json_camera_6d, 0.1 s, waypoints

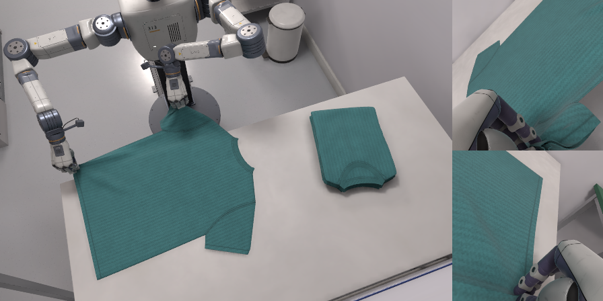R -608 66 1436, 4 46 89, 19 87 -46, 0, tips 14 42 124, 23 51 126, 8 54 127, -12 47 122, -27 49 109. L -209 -189 1490, 4 47 88, -15 -87 47, 0, tips 16 -37 124, 22 -50 126, 3 -45 124, -12 -47 122, -27 -49 109. Base. Camera 1333, -4 -46 -89
{"right": {"position": [-0.608, 0.066, 1.436], "rotation": [0.980, -0.189, 0.056, 0.193, 0.867, -0.459], "gripper": 0.000, "thumb": [0.014, 0.042, 0.124], "index": [0.023, 0.051, 0.126], "middle": [0.008, 0.054, 0.127], "ring": [-0.012, 0.047, 0.122], "little": [-0.027, 0.049, 0.109]}, "left": {"position": [-0.209, -0.189, 1.490], "rotation": [-0.987, 0.155, -0.035, -0.153, -0.871, 0.466], "gripper": 0.000, "thumb": [0.016, -0.037, 0.124], "index": [0.022, -0.050, 0.126], "middle": [0.003, -0.045, 0.124], "ring": [-0.012, -0.047, 0.122], "little": [-0.027, -0.049, 0.109]}, "base": [0.000, 0.000, 0.000]}

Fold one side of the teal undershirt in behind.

{"right": {"position": [-0.609, 0.064, 1.437], "rotation": [0.979, -0.196, 0.059, 0.201, 0.863, -0.463], "gripper": 0.000, "thumb": [0.020, 0.080, 0.103], "index": [0.018, 0.027, 0.114], "middle": [0.005, 0.040, 0.120], "ring": [-0.012, 0.048, 0.122], "little": [-0.028, 0.049, 0.109]}, "left": {"position": [-0.209, -0.189, 1.490], "rotation": [-0.987, 0.159, -0.037, -0.158, -0.871, 0.465], "gripper": 0.000, "thumb": [0.020, -0.073, 0.104], "index": [0.018, -0.027, 0.114], "middle": [0.006, -0.037, 0.119], "ring": [-0.012, -0.047, 0.122], "little": [-0.028, -0.049, 0.109]}, "base": [0.000, 0.000, 0.000]}
